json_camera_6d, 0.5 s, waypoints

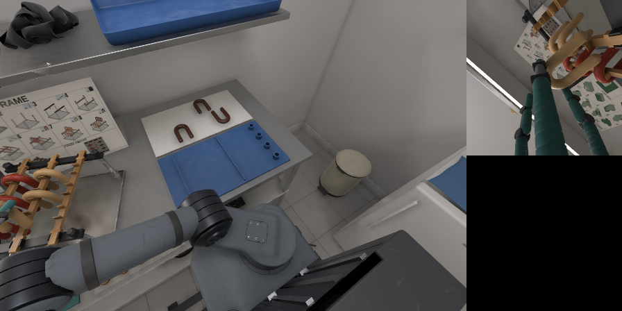R -548 102 408, -20 -59 79, 6 79 61, 74. Base. Camera 669, 0 -59 -81
{"arm": {"position": [-0.548, 0.102, 0.408], "rotation": [0.979, -0.167, 0.120, 0.060, 0.793, 0.606], "gripper": 0.074}, "base": [0.000, 0.000, 0.000]}

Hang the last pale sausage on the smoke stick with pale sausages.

{"arm": {"position": [-0.549, 0.142, 0.461], "rotation": [0.977, -0.173, 0.122, 0.066, 0.796, 0.602], "gripper": 0.070}, "base": [0.000, 0.000, 0.000]}
